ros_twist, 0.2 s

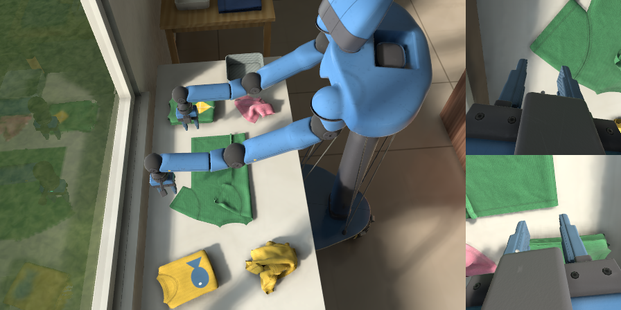R 668 -3 122, -9 -2 -100, 97 21 -9, 44. L 695 355 121, -8 -2 -100, -97 -21 9, 44. Base. Camera 217 1176 1676, 12 -55 -83, -99 -15 -5

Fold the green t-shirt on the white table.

right_twist: {linear: {x: -0.001, y: 0.000, z: -0.103}, angular: {x: 0.00, y: 0.00, z: 0.00}}
right_gripper: {position: 0.044}
left_twist: {linear: {x: 0.000, y: 0.000, z: -0.105}, angular: {x: 0.00, y: 0.00, z: 0.00}}
left_gripper: {position: 0.044}
cmd_vel: {linear: {x: 0.000, y: 0.000}, angular: {z: 0.00}}
